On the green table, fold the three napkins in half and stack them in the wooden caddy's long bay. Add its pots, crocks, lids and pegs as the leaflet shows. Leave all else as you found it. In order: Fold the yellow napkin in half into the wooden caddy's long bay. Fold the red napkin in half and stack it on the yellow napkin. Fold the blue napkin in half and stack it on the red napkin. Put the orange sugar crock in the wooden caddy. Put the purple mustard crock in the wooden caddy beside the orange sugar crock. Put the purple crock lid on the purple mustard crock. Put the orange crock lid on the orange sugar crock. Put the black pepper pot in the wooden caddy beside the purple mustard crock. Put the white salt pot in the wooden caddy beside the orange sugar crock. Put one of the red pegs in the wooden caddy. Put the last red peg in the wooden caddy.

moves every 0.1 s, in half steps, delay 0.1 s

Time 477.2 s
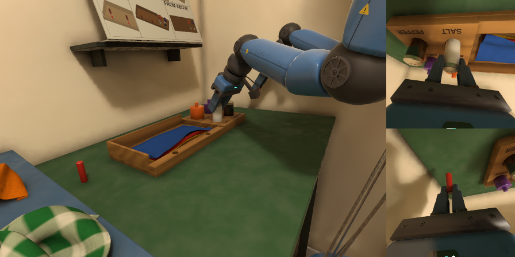C519 R566535471461585535433500426012e630511387 L518544428464581546421500439033e560507324

L500510500
L500510500
L500510500
L501510498
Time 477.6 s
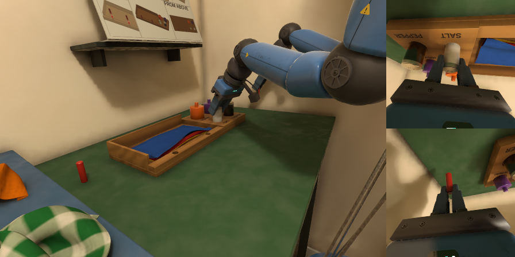C519 R566535471461585535433500426012e630511387 L518547428464581546421500439033e560507324

L501508498
L500508500
L500510500500500500500
hold
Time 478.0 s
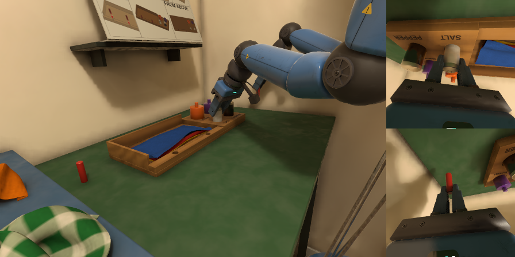C519 R566535471461585535433500426012e630511387 L518547428464581547421500439033e560507323

hold
L500506500
L500502500500500500514
L500500500
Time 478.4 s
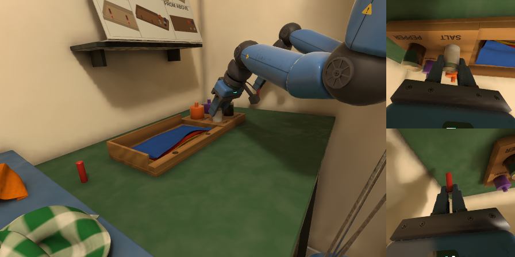C519 R566535471461585535433500426012e630511387 L518547428464581547421500439033e560507323

hold
hold
hold
hold
